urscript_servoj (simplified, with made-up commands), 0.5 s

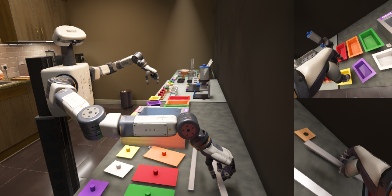R joints 69 49 -60 45 71 -52 0, 717 -529 831, 1 -1 -100, 99 -12 1, 15, tips 15 31 124, 24 60 125, 7 60 125, -10 40 60, -21 40 55. L joints 82 77 -66 116 73 -76 38, 521 360 992, 0 0 -100, -100 0 0, 38, tips 15 -11 125, 15 -83 126, 6 -44 74, -10 -40 66, -22 -39 60. Torso joints 603. Base. Camera 498 -1086 1282, -2 96 -27, 100 0 -6
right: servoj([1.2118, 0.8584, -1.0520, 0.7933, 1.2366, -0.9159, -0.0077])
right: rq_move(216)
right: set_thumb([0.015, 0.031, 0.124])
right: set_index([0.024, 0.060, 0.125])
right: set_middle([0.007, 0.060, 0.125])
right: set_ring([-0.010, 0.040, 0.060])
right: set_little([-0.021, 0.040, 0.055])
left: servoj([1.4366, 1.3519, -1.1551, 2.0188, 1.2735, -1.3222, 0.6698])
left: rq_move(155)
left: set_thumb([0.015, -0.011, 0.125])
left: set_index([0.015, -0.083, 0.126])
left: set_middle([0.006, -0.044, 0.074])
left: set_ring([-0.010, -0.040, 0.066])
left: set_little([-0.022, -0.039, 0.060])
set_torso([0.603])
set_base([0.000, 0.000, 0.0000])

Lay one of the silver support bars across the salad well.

right: servoj([1.2320, 0.9845, -0.9884, 1.0663, 1.4287, -1.0356, -0.2546])
right: rq_move(255)
right: set_thumb([0.017, 0.054, 0.116])
right: set_index([0.022, 0.051, 0.121])
right: set_middle([0.006, 0.048, 0.120])
right: set_ring([-0.011, 0.042, 0.056])
right: set_little([-0.021, 0.042, 0.051])
left: servoj([1.4364, 1.3533, -1.1550, 2.0199, 1.2737, -1.3215, 0.6697])
left: rq_move(156)
left: set_little([-0.021, -0.039, 0.059])
set_base([0.000, 0.000, 0.0001])
